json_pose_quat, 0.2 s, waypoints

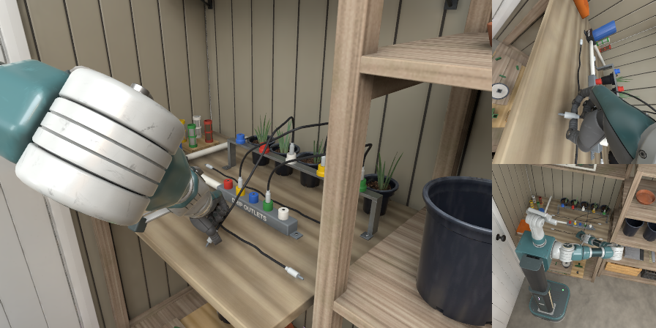R 465 -202 18, 40 -18 -90, 42 91 0, 2, tips 17 33 106, 23 57 108, 6 43 69, -10 40 61, -21 40 55. Base. Camera 113 -748 480, 57 71 -41, 78 -63 -2
{"arm": {"position": [0.465, -0.202, 0.018], "rotation": [0.218, 0.210, 0.952, -0.046], "gripper": 0.002, "thumb": [0.017, 0.033, 0.106], "index": [0.023, 0.057, 0.108], "middle": [0.006, 0.043, 0.069], "ring": [-0.010, 0.040, 0.061], "little": [-0.021, 0.040, 0.055]}, "base": [0.000, 0.000, 0.000]}

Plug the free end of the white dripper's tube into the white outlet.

{"arm": {"rotation": [0.215, 0.208, 0.953, -0.046], "gripper": 0.008, "thumb": [0.017, 0.030, 0.106], "index": [0.021, 0.063, 0.107], "middle": [0.006, 0.043, 0.071], "ring": [-0.010, 0.040, 0.063], "little": [-0.021, 0.039, 0.056]}}
